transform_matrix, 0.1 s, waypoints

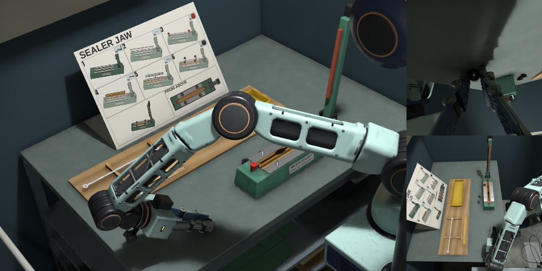R 402 260 23, -12 -80 -59, 99 -15 0, 19. Base. Camera -523 875 1151, 65 -45 -61, -61 -79 -8
matrix: 0.093 0.988 -0.121 0.402 0.578 -0.152 -0.801 0.260 -0.810 0.005 -0.586 0.023; gripper: 0.019
base: 0.000 0.000 0.000

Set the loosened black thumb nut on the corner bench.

matrix: 0.129 0.988 -0.087 0.402 0.800 -0.155 -0.580 0.256 -0.586 0.005 -0.810 0.036; gripper: 0.011
